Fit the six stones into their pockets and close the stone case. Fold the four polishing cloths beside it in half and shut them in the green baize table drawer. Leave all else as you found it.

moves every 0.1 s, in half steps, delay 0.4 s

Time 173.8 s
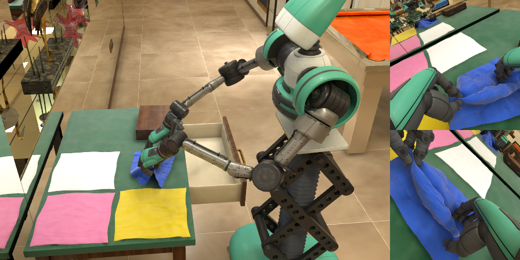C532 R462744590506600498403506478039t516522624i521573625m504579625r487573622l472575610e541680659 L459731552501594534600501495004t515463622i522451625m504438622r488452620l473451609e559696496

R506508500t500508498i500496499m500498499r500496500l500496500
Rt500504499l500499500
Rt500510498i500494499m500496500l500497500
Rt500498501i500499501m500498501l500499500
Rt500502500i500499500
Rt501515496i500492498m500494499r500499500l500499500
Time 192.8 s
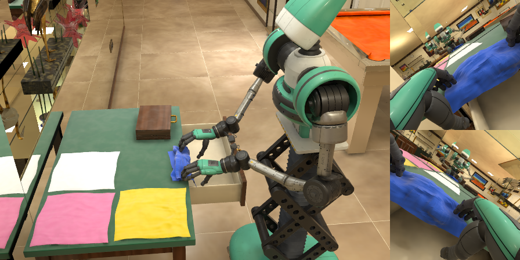C532 R494751605448584484416447488075t515502625i521592625m504592625r487592622l473594607e582687679 L498752558447584505585553504075t515498625i521408625m504408625r488408622l473407608e603711496

R489502500 L484504499m499501500
R487502499 L484502499
R487504499 L484502499
R490504499 L483502497
R490502499 L483504497m500500501
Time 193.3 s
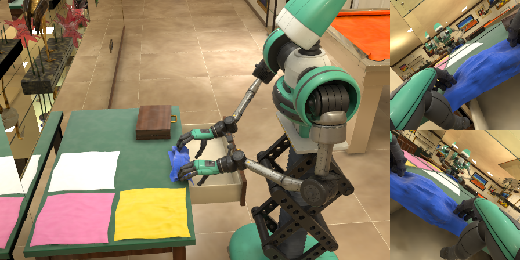C532 R492751605448584485416446488075t515502625i521592625m504591625r487592622l473594607e581687679 L495752558447584505584553504075t515498625i521408625m504408625r488408622l473407608e601711497

R492502500 L486504497
hold
R496502501 Lm500499501
Rm500500501
Lm500498501
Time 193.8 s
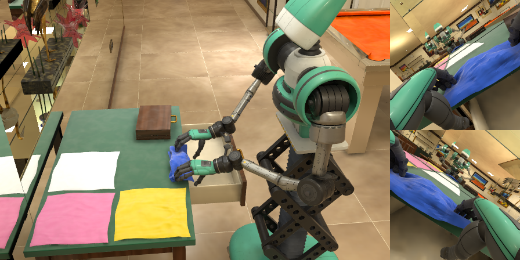C532 R490751604448584485416447488075t515502625i521592625m504592625r487592622l473594607e580688678 L491751558446584505584553504074t515498625i521408625m504409625r488408622l473407608e599711498

hold
R503502500 L499504499
R507502501 L500502500m500499500
R510502501
R506500500500500503500i500499500m500500499r500497500l500497501 L500500500500500503500i500501500r500502500l500501500
R496494499497500511500t500507500i500496500m500498499r500495500l500495502 L496490501501498510500t500494500i500503500m500502500r500505500l500504501
R487486499496500518500t500503500m500497500r500498500l500498501 L494484500502498518500t500497500i500504500m500504500r500503500l499502501
R483480500494502523500t500503500i500497500m500495500r500499500l500499500 L494480500500498523500t500493500i500504500m500502499r500504500l499501500
